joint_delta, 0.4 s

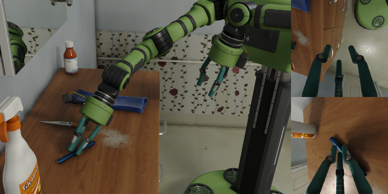R joints 69 10 -63 40 40 -45 -123, 778 -125 862, 71 8 -70, -25 -90 -35, 16. L joints 111 35 -98 119 -79 71 -17, 410 36 998, 12 -24 -96, -98 16 -16, 49. Torso joints 687. Camera 1160 557 1429, -61 -64 -47, -74 68 3

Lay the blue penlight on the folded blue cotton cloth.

R511570505652484397564494 L501500501502500500502500
